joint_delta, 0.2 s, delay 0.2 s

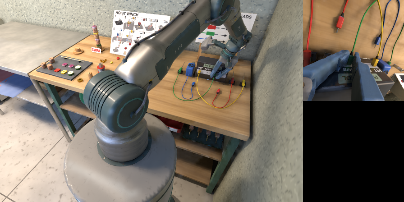R joints 33 63 65 18 61 -34, 636 -310 55, 5 29 -96, 15 94 29, 13. Torso joints 255. Base. Camera -261 -170 643, 71 18 -68, 23 -97 -2

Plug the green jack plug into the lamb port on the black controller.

R500500500500501500515 B500500500
